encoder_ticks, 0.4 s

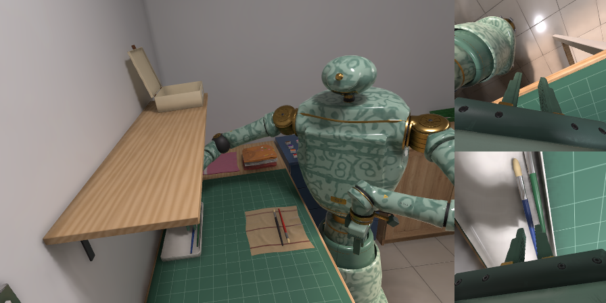R joints 55 65 -57 74 104 -94 -4, 474 -519 827, 0 0 -100, -61 79 0, 18. L joints 80 36 -96 130 101 -105 34, 324 112 872, -1 0 -100, 100 -7 -1, 30. Torso joints 314. Base. Camera 1076 223 1606, -70 -56 -43, -57 81 -13
2672,2791,1399,2889,3233,979,1998,18,2955,2458,958,3528,3202,853,2439,30,314,0,0,2048

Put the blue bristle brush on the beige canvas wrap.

2648,2769,1398,2855,3204,1023,1967,18,2955,2457,958,3527,3202,853,2439,30,314,0,0,2048
